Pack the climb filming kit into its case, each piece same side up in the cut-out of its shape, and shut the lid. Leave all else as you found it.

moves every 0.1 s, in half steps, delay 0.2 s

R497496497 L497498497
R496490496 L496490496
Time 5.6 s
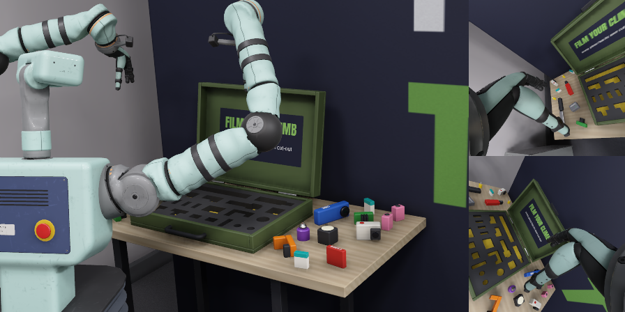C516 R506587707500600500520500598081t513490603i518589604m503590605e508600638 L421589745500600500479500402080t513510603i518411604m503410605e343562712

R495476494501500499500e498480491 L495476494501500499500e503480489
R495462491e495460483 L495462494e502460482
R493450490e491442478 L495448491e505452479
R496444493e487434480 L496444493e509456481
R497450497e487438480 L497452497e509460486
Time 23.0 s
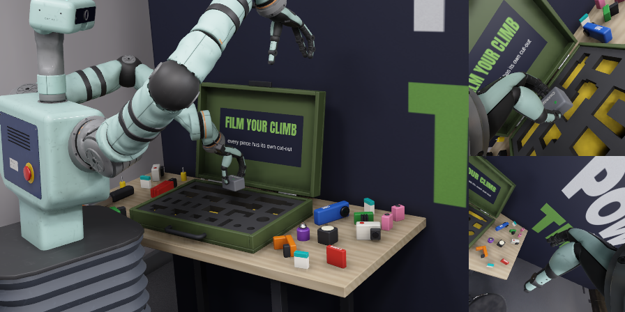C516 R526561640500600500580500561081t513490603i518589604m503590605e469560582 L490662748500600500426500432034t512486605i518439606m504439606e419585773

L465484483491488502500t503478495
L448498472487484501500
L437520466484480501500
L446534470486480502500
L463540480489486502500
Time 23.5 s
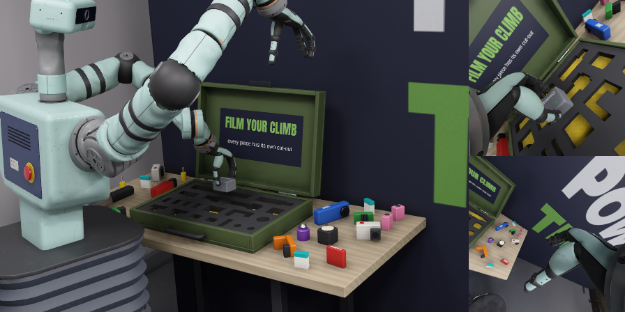C516 R526561641500600500580500561081t513490603i518589604m503590605e469560582 L480664743500600491435493424034t513486605i518439606m504439605e417583775

L479532489
L493520498
L497508500
hold
hold
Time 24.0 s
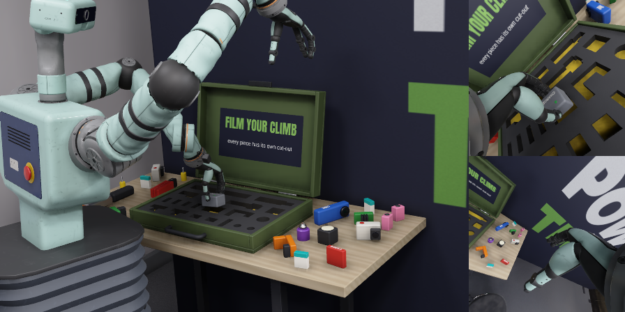C516 R527561641500600500580500561081t513490603i518589604m503590605e469560582 L476671740499599486440488421034t513486605i518439606m504439605e418588775

hold
hold
hold
L496500501499500501500
L496502501500500503500
L496504501
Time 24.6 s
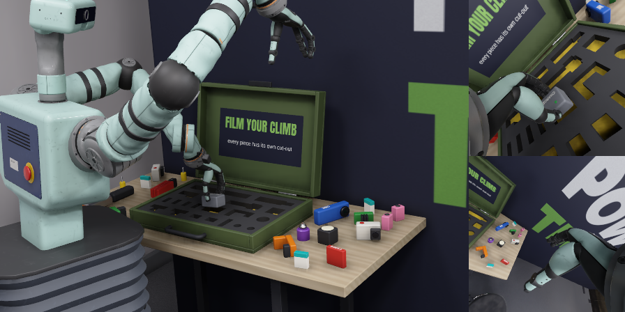C516 R526561641500600500580500561081t513490603i518589604m503590605e469560582 L476672740499599486440488421034t513486605i518439606m504439605e418588775

L496504501
L497502503
L497500503
L497504500507500499500
L496508496514500501500
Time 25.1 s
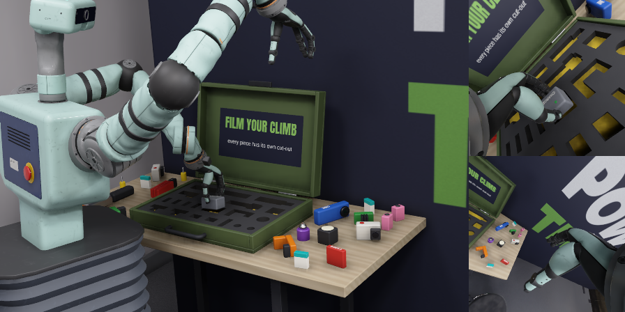C516 R526561641500600500580500561081t513490603i518589604m503590605e469560582 L475673740498599486440488421034t513486605i518439606m504439605e418589775

L496510493516498499500
L499512493516500499500
L499512496510500499500
L496508498504500499500
L497502500
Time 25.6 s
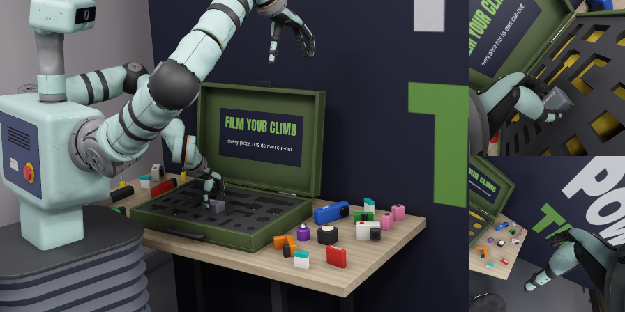C516 R527561640500600500580500561081t513490603i518589604m503590605e469560582 L475677739498600499441498420034t513486605i518439606m504439605e423590769

L497498500
hold
hold
Lt501483497i499510498m500507498
Lt500494499i500504499m500502499
Lt500501500i500499500m500499500
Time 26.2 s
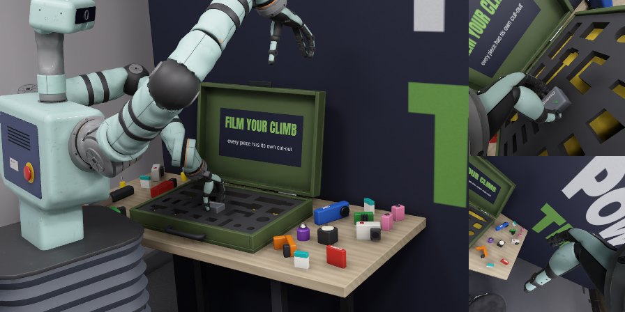C516 R526561641500600500580500561081t513490603i518589604m503590605e469560582 L475678739498600499440498420034t513486605i518439606m504439605e423591768

Lt500501500i500499500m500499500
Lt500501500i500498500m500498500
Lt500502500i500498500m500498500
Lt500505500i500493500m500494500
Lt500504500
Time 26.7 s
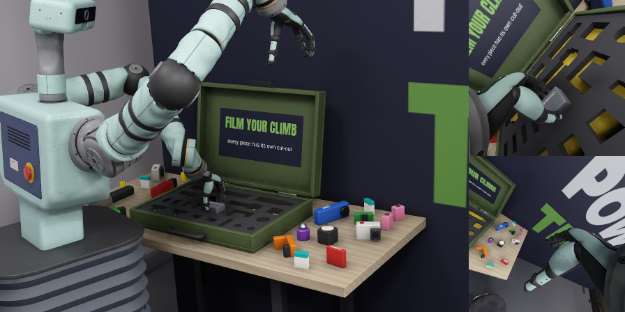C516 R526561641500600500580500561081t513490603i518589604m503590605e469560582 L475678739498600499440498420039t513489605i518437606m504437606e423591768

Lt500501500i500496500
Lt500498500m499499500
L496494501
L496474501
L497454503t499503500i500497500m500497500
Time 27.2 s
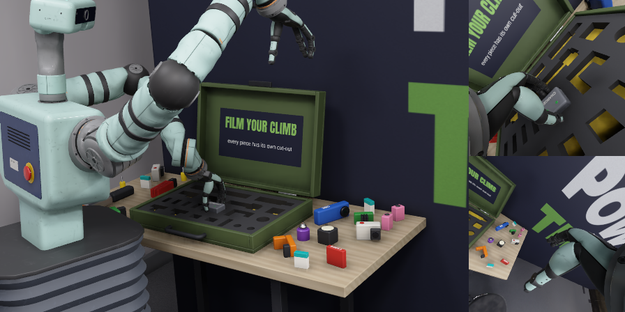C516 R526561641500600500580500561081t513490603i518589604m503590605e469560582 L475678739498600499440498420047t513491605i518431606m504431606e423590768

L489456512501498501500t499509500i499491500m500491500
L479468524500496500500t499514500i499487500m500486500
L465478542500494500500
L454484563500492500500
L447492575500490500500
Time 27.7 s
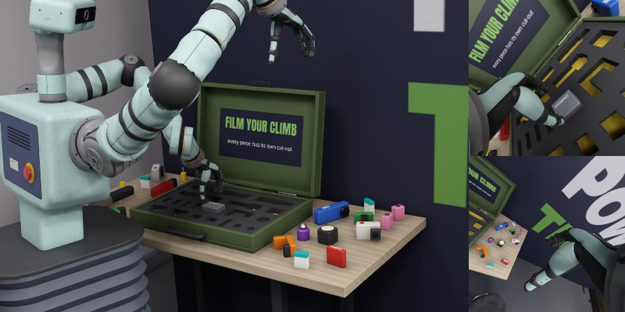C516 R526561640500600500580500561081t513490603i518589604m503590605e469560582 L472669743499600499442499419068t512501605i517420606m503421606e418582773

L442496582500488500500
L441500586500486500500
L442502588501486501500
L443502586501488501500e437496541
L445502588500488500500e432494538
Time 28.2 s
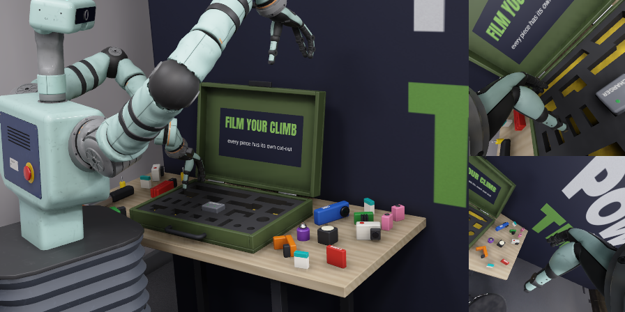C516 R526561641500600500580500561081t513490603i518589604m503590605e469560582 L459668763499600499450499413075t512505605i517417606m503417606e405580786

L446502589501486499500
L447502591501486499500
L450502591500484500500
L452502593501484501500
L454502593503484500500
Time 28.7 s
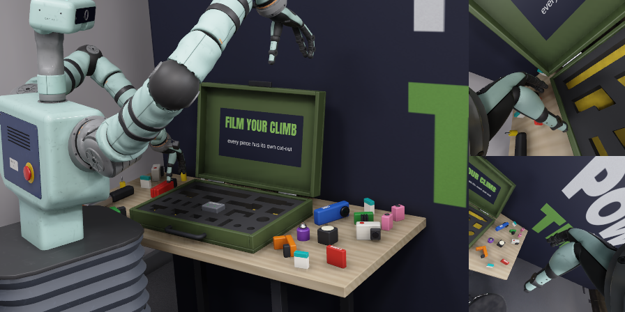C516 R526561641500600500580500561081t513490603i518589604m503590605e469560582 L443669790500600499463499407075t512505605i517417606m503417606e381579798

L456502594501484499500
L459500594500484500500e453500508
L460502596500484500500e466500504
L466502596501482499500
L468502596503482500500
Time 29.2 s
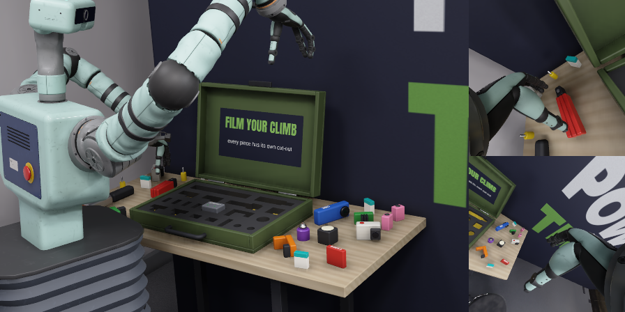C516 R526561641500600500580500561081t513490603i518589604m503590605e469560582 L431670816500600499478499403075t512505605i517417606m503417606e366580801

L474504591503482500500
L479508584501484499500
L485512570501486499500
L492514553501488499500
L496516534503492500500
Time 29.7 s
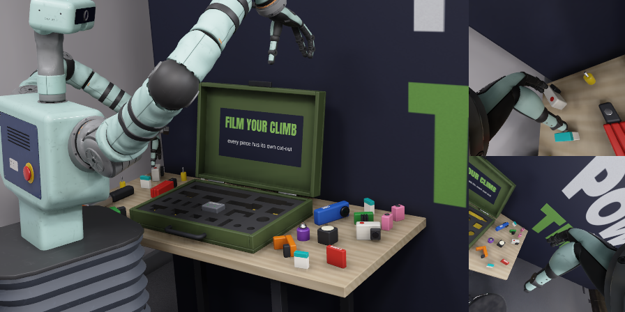C516 R526561641500600500580500561081t513490603i518589604m503590605e469560582 L425672840500600499493499400075t512505605i517417606m503417606e364584802

L498514518
L497508508500498500500
L499500501
hold
hold
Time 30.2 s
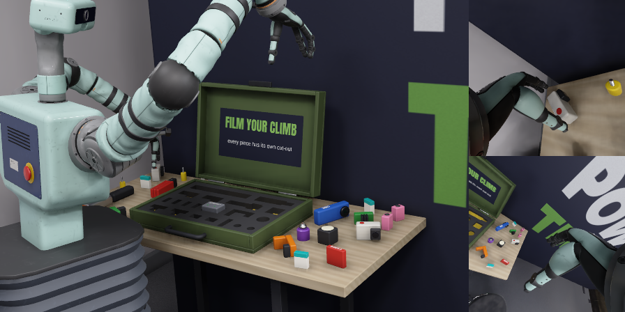C516 R526561641500600500580500561081t513490603i518589604m503590605e469560582 L423677849500600500499500400075t512505605i517417606m503417606e367588802

hold
hold
L499498499
L500498497
hold
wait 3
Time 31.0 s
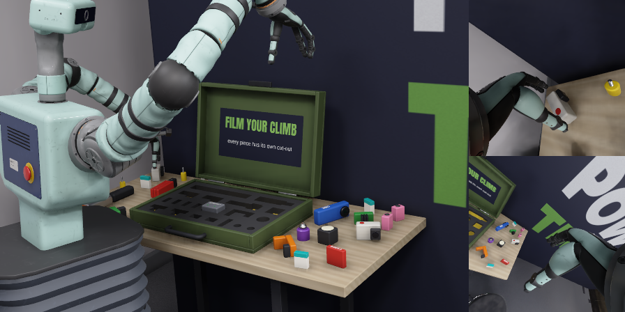C516 R526561641500600500580500561081t513490603i518589604m503590605e469560582 L424677849500600500499500400075t512505605i517417606m503417606e368588802

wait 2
L497512500e513504499
L497524500t501498500i500501500m500502500
L499522501501500499500t501496500i500503500m500504500
L497518500m500504500
L499508499t500497500i500503500m500505500
Lt500497500i500503500m500505500
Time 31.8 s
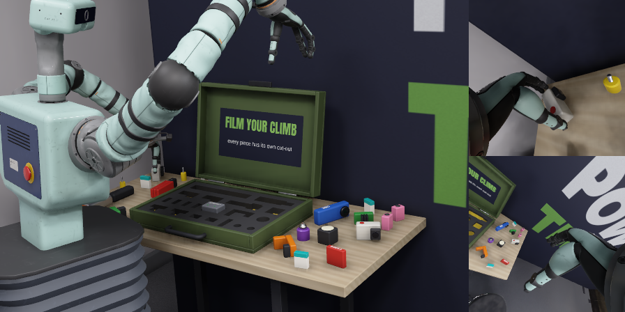C516 R526561641500600500580500561081t513490603i518589604m503590605e469560582 L424682849500600500499500400068t513501605i517420606m503420606e370591802

Lt500497500m500505500
Lt500497500i501502500m500505500
L497498500t500497500i501502500m500505500
Lt500502500i500502500m500500499
Li500503500m500499500
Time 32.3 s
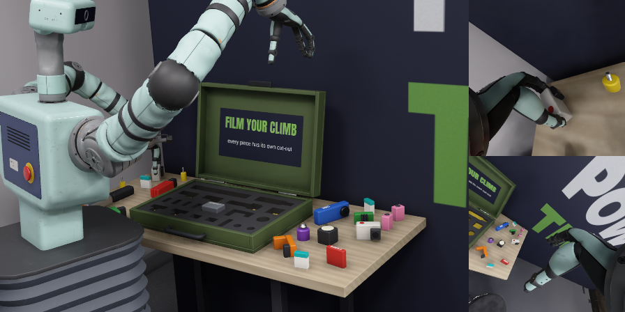C516 R526561641500600500580500561081t513490603i518589604m503590605e469560582 L424682849501600500499500400061t513498605i518424606m503426606e370591802

hold
Lt500501500i500503500
Lt500501500
L499494499i500503500
L499486499t500501500
L499474499500502500500i500503500
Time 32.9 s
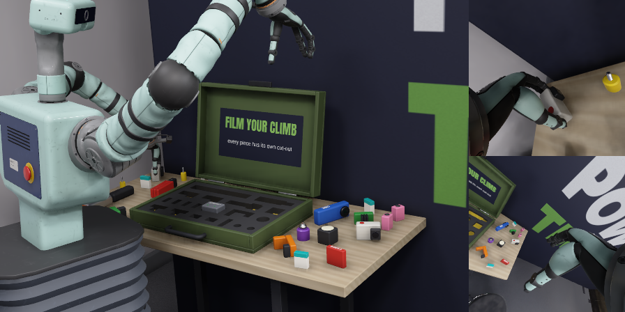C516 R526561641500600500580500561081t513490603i518589604m503590605e469560582 L424683849500600500499500400062t513501605i518427606m503425606e370591802

L500464494500510500500t500496501i500501500m500502500
L502458490500520500500t500487501i500505500m500504500
L502466487499528499500t501480500i500510499m500507499
L504474486499534499500t501480499i500511499m500507499
L505482485499538499500t500507499i500501500m500503500
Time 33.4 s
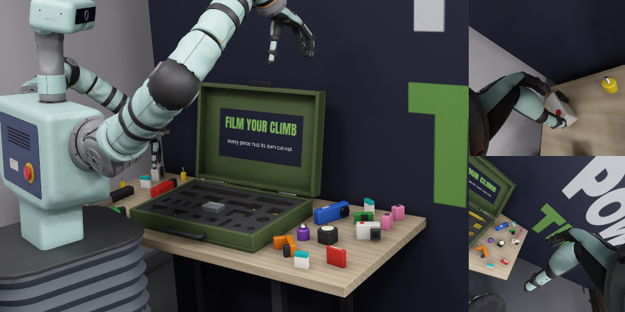C516 R526561641500600500580500561081t513490603i518589604m503590605e469560582 L424675848500600500489500401052t513494606i518431606m503428606e364586802

L505488482499538499500t499508499i500502500m500505500
L505488482499538499500t499503499i500504500m500505500
L505488482499538499500t500498499m500505500e487490498
L505488482497538497500t500495500i500505500m500505500
L507488481497538497500t500494500i500504500m500505500
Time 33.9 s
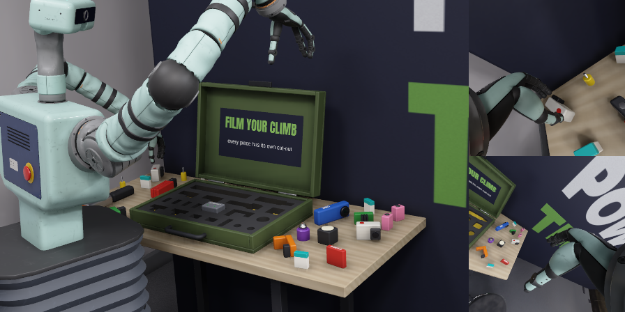C516 R526561641500600500580500561081t513490603i518589604m503590605e469560582 L426671843501600499454500411039t513490605i518440605m503436605e357584802

L507488481499536499500i500505500m500505500
L507488481497536500500t500495500i500505500m500505500
L508486479497538500500t500495500i500505500m500505500
L508488476499538499500t500495500i500505500m500505500e489502499
L510488475499538499500t500495500i500505500m500505500e486514502
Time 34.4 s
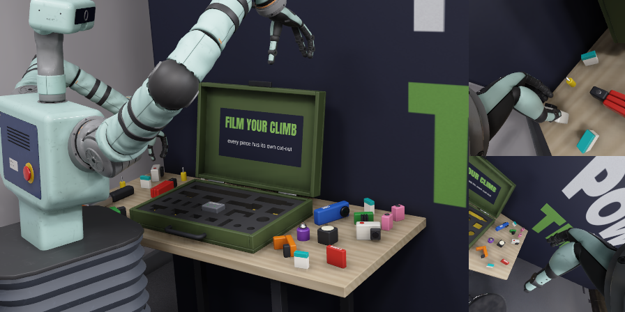C516 R526561641500600500580500561081t513490603i518589604m503590605e469560582 L428668838502600496426499433024t513483605i518447605m503444605e355581801

L507488475497538500500t500495500i500505500m500505500e486516502
L507490475497540500500t500495500i500505500m500505500e490522504
L510492472497540500500t500495500i500506500m500505500
L510492469497538500500t500495500m500505500
L511492468497538500500t500495500m500505500
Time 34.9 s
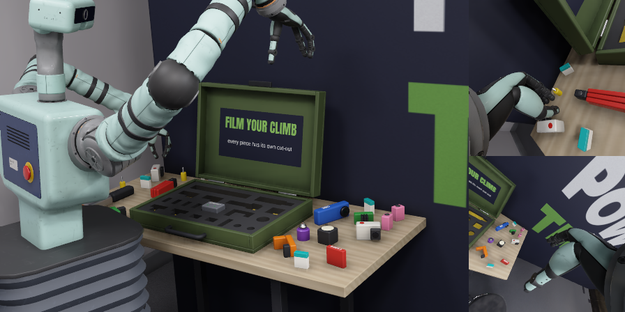C516 R526561641500600500580500561081t513490603i518589604m503590605e469560582 L431666832500600494406498465010t513476605i518455606m503451605e351586802

L513492467497538500500t499495500m500505500
L513492467496538501500t499495500
L515492462496538501500t500494500
L516492461496538501500t500494500
L519494456497538503500t501494498i500504499m500502499
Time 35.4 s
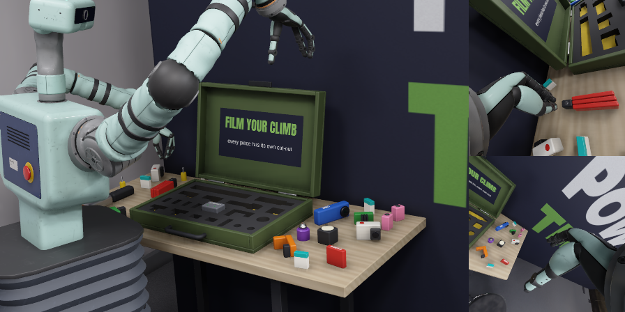C516 R526561641500600500580500561081t513490603i518589604m503590605e469560582 L435664824497600492400497497000t513469605i518458605m503458605e352590802

L519494453497538503500t501490496i499507497m500503498
L523492444497538503500t500496498i499503499m500501499e537504502
L527492435497536503500t501496499e541500501
L532492422496536504500i500503499e545504499
L537494413494534505500e554504497
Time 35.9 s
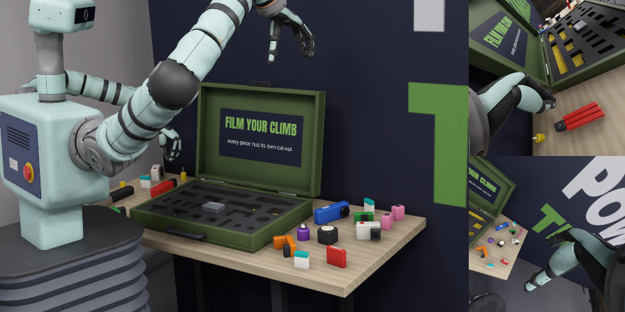C516 R526561641500600500580500561081t513490603i518589604m503590605e469560582 L441663809491599491407495537000t512465604i518458606m503459604e361593803

L540498407494526505500
L540500407495518507500
L537504418497510506500
L529510433497504503500
L518516451
